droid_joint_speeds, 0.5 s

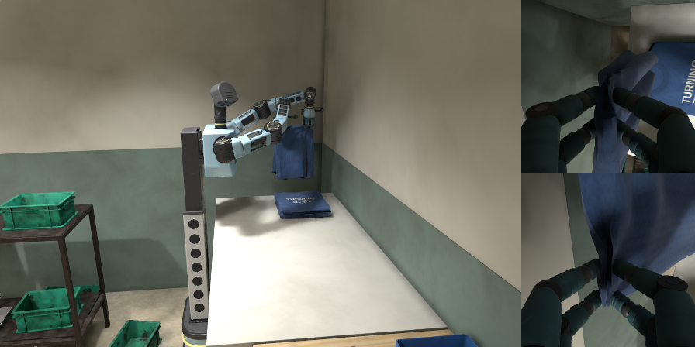R joints 101 -22 -65 53 -84 70 -14, 409 310 442, 0 69 -72, 0 -72 -69, 4, tips 19 -10 131, 19 10 130, -19 8 130, -19 -11 132. L joints 121 25 -106 48 -84 112 -73, 579 310 441, 0 29 -96, 1 -96 -29, 4, tips 18 10 128, 19 -11 129, -19 -12 129, -19 8 128. Torso joints 763. Base. Camera 90 -1978 801, 8 96 -27, 100 -9 -2

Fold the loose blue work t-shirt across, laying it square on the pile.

[0.00, 0.00, 0.00, 0.00, 0.00, 0.00, 0.00, 1.00, 0.000, 0.000, 0.000, 0.000, 0.000, 0.000, 0.000, 0.000, 0.000, 0.000, 0.000, 0.000, 0.00, 0.00, 0.00, 0.00, 0.00, 0.00, 0.00, 1.00, 0.000, 0.000, 0.000, 0.000, 0.000, 0.000, 0.000, 0.000, 0.000, 0.000, 0.000, 0.000, 0.000, 0.000, 0.000, 0.000]
